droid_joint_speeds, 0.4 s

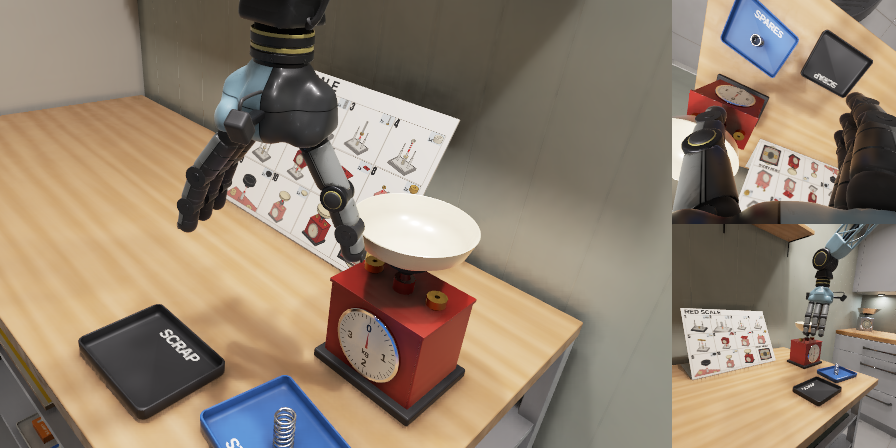R joints 56 24 28 112 -15 48 -111, 548 -328 221, 0 0 -100, 0 100 0, 152, tips 0 -92 176, 30 90 178, 0 90 178, -30 90 178. Torso joints 516. Camera 72 -541 514, 84 25 -49, 34 -94 9

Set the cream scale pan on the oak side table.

[0.02, -0.05, 0.02, -0.03, 0.04, 0.07, -0.03, 0.00, 0.000, 0.000, 0.000, 0.000, 0.000, 0.000, 0.000, 0.000, 0.000, 0.000, 0.000, 0.000, 0.000]
